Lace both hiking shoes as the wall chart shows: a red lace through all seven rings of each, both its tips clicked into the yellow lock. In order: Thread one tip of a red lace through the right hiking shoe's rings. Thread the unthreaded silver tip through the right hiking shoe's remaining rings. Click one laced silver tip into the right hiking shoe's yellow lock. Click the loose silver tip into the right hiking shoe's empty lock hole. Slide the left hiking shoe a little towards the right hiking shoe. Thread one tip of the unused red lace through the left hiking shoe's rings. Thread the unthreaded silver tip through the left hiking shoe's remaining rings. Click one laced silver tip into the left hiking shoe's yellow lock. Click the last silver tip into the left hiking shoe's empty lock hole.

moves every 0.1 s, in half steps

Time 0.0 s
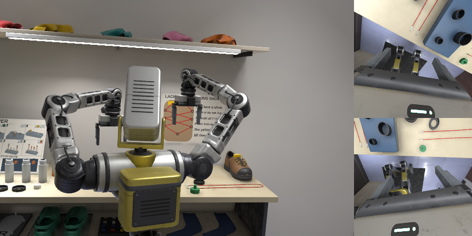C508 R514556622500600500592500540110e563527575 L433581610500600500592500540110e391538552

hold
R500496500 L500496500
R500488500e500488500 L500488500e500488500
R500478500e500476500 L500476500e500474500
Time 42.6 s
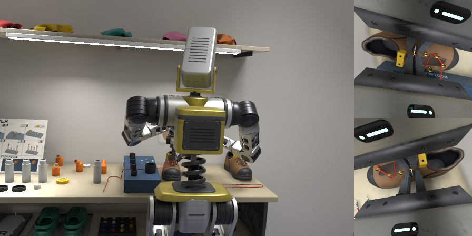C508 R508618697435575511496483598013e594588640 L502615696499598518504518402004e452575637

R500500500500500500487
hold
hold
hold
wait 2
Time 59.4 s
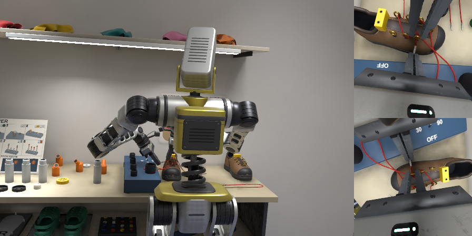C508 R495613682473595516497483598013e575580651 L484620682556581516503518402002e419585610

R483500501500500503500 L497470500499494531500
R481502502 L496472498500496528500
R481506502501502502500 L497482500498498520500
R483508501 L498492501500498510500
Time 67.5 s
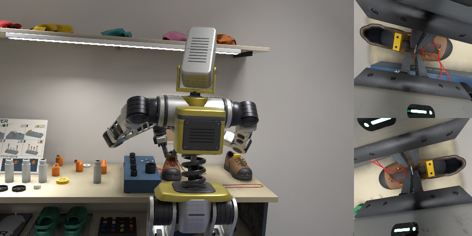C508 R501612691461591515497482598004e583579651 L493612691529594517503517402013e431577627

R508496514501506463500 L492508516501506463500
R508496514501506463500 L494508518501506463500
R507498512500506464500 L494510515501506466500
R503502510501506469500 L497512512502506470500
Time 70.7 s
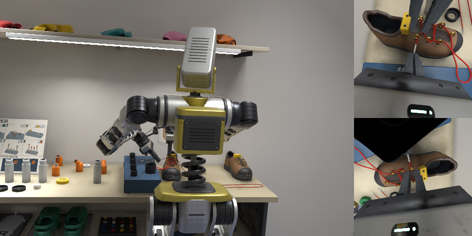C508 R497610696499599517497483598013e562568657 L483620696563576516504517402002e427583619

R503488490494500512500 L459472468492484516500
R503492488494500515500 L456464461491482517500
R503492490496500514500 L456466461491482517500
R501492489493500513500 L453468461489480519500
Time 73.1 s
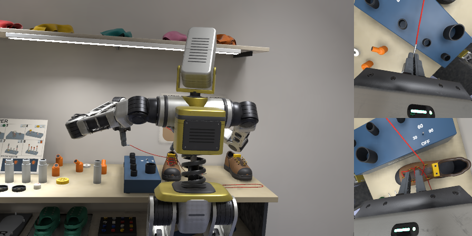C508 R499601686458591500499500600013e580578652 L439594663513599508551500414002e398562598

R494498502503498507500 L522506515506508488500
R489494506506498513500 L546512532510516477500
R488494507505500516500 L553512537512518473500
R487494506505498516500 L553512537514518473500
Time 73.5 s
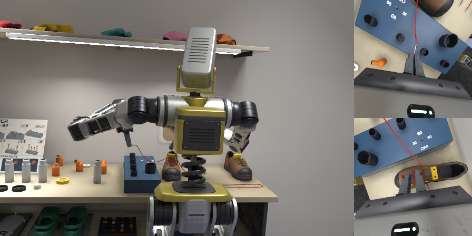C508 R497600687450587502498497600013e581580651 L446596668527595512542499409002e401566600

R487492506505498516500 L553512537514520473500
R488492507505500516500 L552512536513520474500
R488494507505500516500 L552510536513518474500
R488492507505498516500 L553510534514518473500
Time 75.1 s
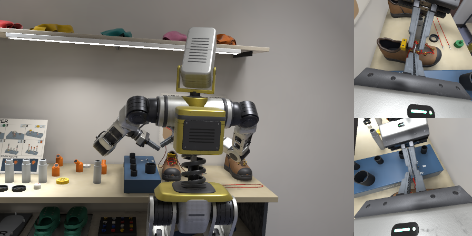C508 R485597692421561509498483598013e581588644 L482602693584554511501518402002e424583616

R500500500
R500500500500500500487
hold
R500500500
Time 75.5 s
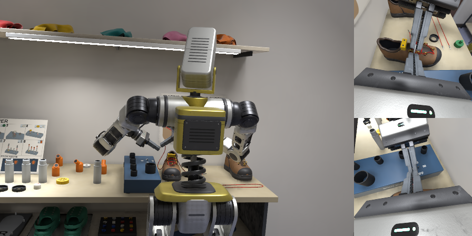C508 R485598692421561509498483598004e581588644 L482602693584554511501518402002e424583616

hold
hold
hold
hold
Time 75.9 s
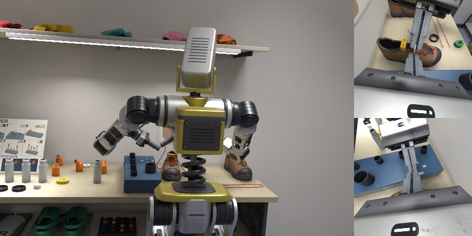C508 R485598692421561509498483598004e581588644 L482602693584554511501517402002e424583616

L500500500500500500510
hold
hold
hold
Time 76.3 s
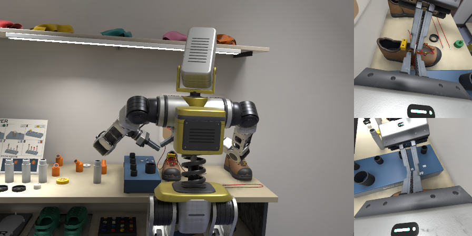C508 R485598692421561509498483598004e581588644 L482602693584554511501517402012e424583616

hold
L493506501
L483514501500500500538
R505502506498502488500 L483514498497486502500
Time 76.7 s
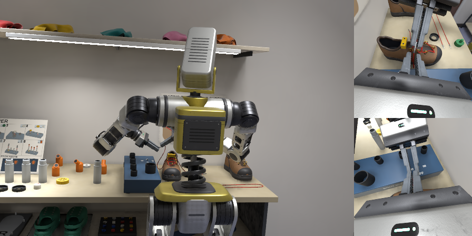C508 R485597692421561509498483598004e581588644 L481604693584554511501518402017e424583616

R512506518495504471500 L495506497494468505500
R516508523494504461500 L503498495492456506500
R519510523492502458500 L507496492489452506500
R520510525492502458500 L510494490489452506500
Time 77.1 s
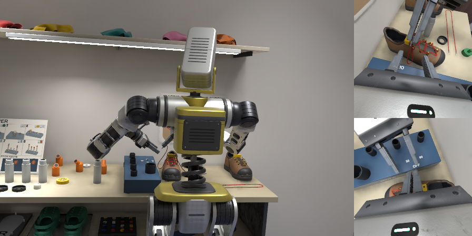C508 R488599696440579508497488599004e576579651 L481604692575559531530512405050e418586607

R520508525492504458500 L511494488489452506500
R519508523493504457500 L511494491489452506500
R519508521495504458500 L509496493489454506500
R517508515494504464500 L515496496491454505500
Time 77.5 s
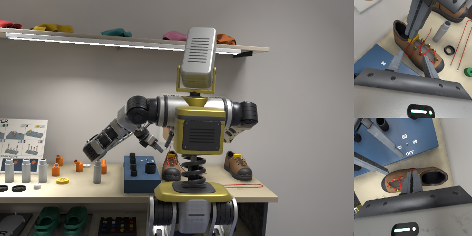C508 R492601702468595505497494600004e566567657 L483603689557565550561508421050e416587602

R514508512496502470500 L522500498490452503500
R511512507497502474500 L525504503488450502500
R508514504495502478500 L527504509487452500500
R506514501497502480500 L530506512489452499500
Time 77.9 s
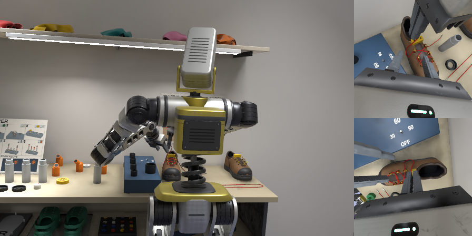C508 R495603703489599502498498600004e557561658 L489603690535571561585503448050e426593606

R506514501497502480500 L532506511489452499500
R506510501498500484500 L522504505492464499500
R503504500499500493500
L501500502498496501500
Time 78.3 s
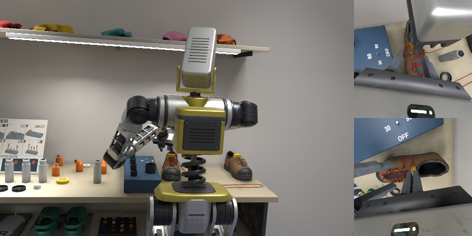C508 R496605703500600500498500600004e551558658 L493604691520574564596500471050e437596611

hold
R500500500
hold
hold
R498504501
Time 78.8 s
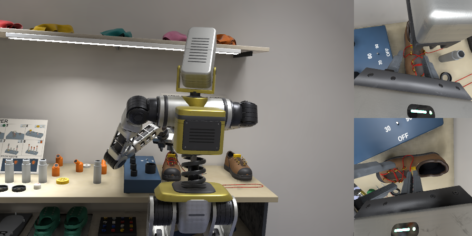C508 R496605703500600500498500600004e551558658 L493604692519575564596500471050e437596611

R498510501
R500514500
R500514500
R500510500
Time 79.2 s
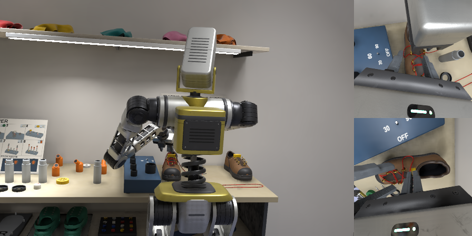C508 R496608703500600500498500600004e551559657 L493604691519574564596500471050e437596611

hold
hold
R501510502
R501516502
R500518500
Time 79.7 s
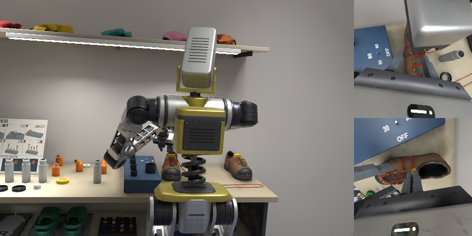C508 R496608703500600500498500600004e551559657 L493604691519574564596500471050e437596611

R500520500 L498502501
hold
hold
hold
R501508502498500501512
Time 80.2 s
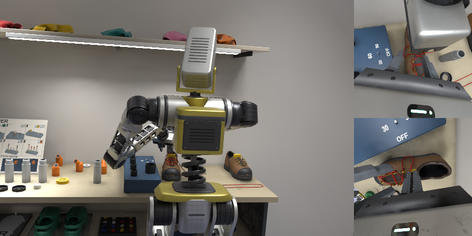C508 R496609703500600501498499600004e551560657 L493604691519574564596500471050e437596611

R501504502
R500502500
R499492498
R502472499
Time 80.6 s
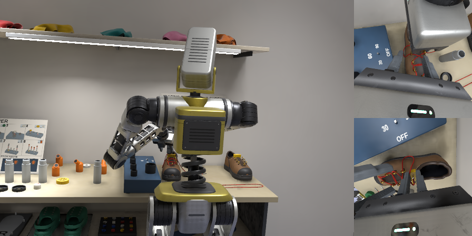C508 R496609703499600500498500600016e551560657 L493604691519575564596500471050e437596611

R508456501500500500516 L503498500502506499462
R537464504502496499500 L514490502506528498500
R569482509502490499500 L522482503512552498500
R588498511500486500500e584514512 L527476504514564499500
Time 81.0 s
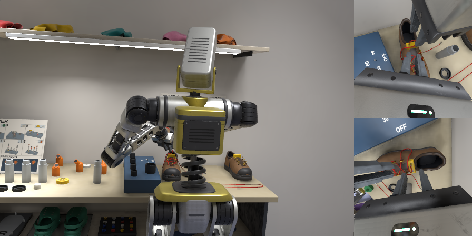C508 R504602704500600501495499600032e559559659 L496602692533571562588501452012e433594611

R596502511498486501500 L527476502513568497500
R597502509499486498500 L527478499513566497500
R596502511499484498500 L527478499514566499500
R594502509500484500500 L526478497514568499500
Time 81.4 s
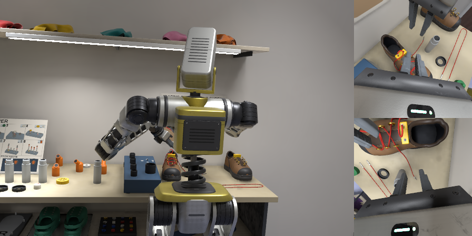C508 R525602707500600500483500599032e578562660 L502597692562565545553508416012e426587615

R594504509500486500500 L525476496513566497500
R586512511500486500500 L523476494513566497500
R573522508499486498500 L521478494512562498500
R556536506499490498500 L515486496509540498500
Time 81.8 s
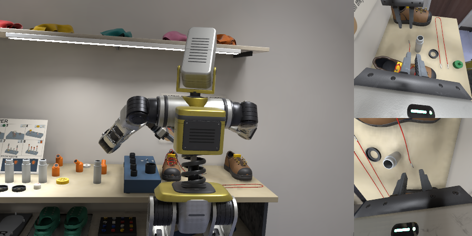C508 R544605709500600500472500596032e592564657 L507592691578561516508516402012e429581623

R542552505500496500500 L506496498
R525568503
R511578501
R503584500
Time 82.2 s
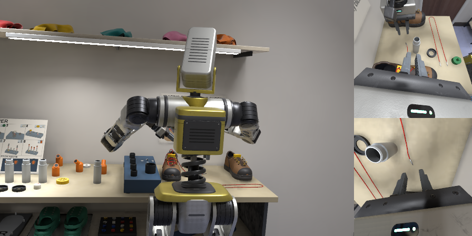C508 R550619710500600500471500596032e595569654 L507591691579560512501518402012e431580625

R500582500
R500550500
R500516500
hold
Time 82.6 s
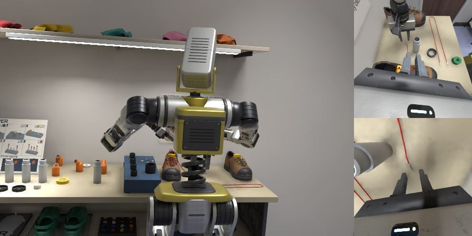C508 R550631710500600500470500596032e594573652 L507591691579560512502518402012e430580625

hold
hold
R503522498500488500485
R506544495500478500500
R505544496500484500500
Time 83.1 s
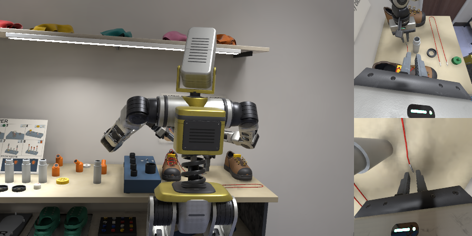C508 R551636709500600500463500593017e594574652 L507591691579560512502518402012e430580625

R502530499500494500500
R500514500
hold
hold
R500502500500500500483
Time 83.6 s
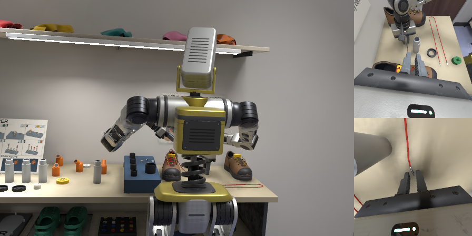C508 R551639709500600500460500592017e593575651 L507591691579560512502518402012e430580625

hold
hold
L500500500
hold
hold
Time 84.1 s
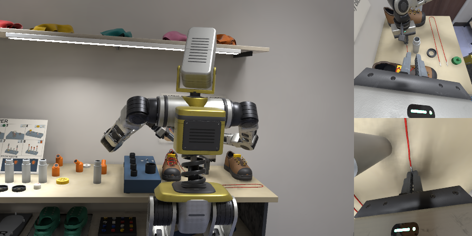C508 R551639709500600500460500592004e593575651 L507591691579560512502518402012e430580625

R493462495500504510500 L503502500
R484420490499510518500e539478497 L504504502
R482402487497512522500 L506504501
R480404485497510522500 L506506501
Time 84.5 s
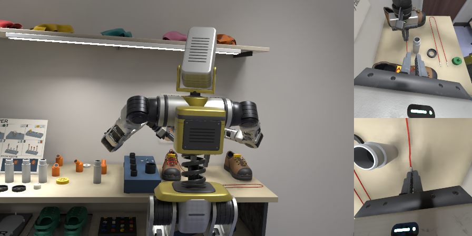C508 R548625707489599500466496594004e599572651 L508592691579560512502518402012e431580625

R474416480497510522500 L506506501
R466428473497512525500 L506504501
R457446465498514527500 L506504501
R449460462501514530500 L506504501
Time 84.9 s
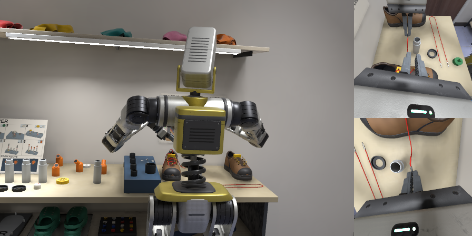C508 R542610703473596501474492596004e604572649 L509593691579560512502518402012e432581625

R442468459502514532500 L506504501
R441472458502514532500 L506504501
R440474463501514530500 L506504501
R439478475502514529500 L506504501
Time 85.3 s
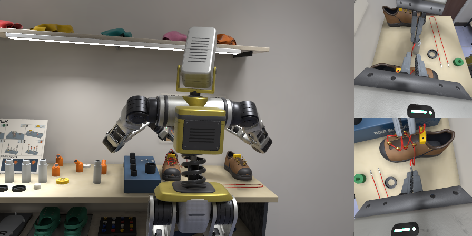C508 R528603692450586507489486598004e607577643 L511594692579560512501518402012e433581625

R439486495504512525500 L508506501
R445494511503510520500 L511510501
R467498513 L518514503
R491500505 L521516504
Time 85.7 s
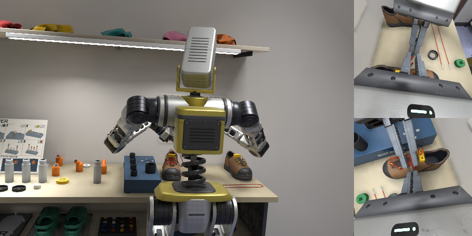C508 R517601693438578512499483599004e603581642 L513596692579560512502518402012e435582625

R500500500501500502500 L516512500
hold
hold
hold
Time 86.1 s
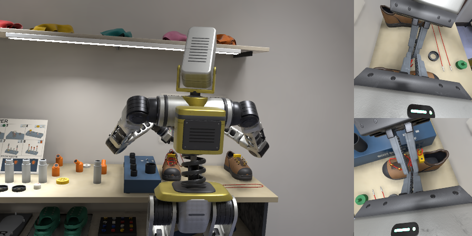C508 R517601693438577513499483598004e604581642 L515598692579560512502518402012e436583626

L498500501498500501488
hold
hold
hold
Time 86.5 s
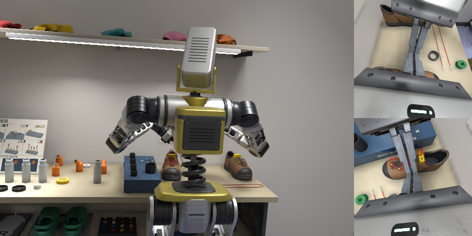C508 R517601693438577513499483598004e604581642 L515598692579561512501517401004e436582626

hold
hold
hold
R500500500500500500510
